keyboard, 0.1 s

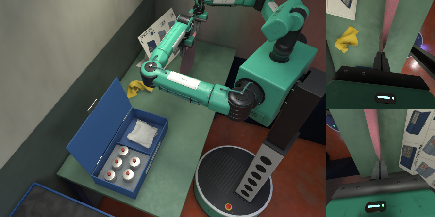R 209 980 1423, 1 100 -1, -92 1 39, 2. L 106 980 1183, 0 100 0, 92 1 -38, 2. Base. Camera 2135, -1 78 62, 100 1 0

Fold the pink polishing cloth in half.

R> a9 s12 x2 L> a9 s12 x2
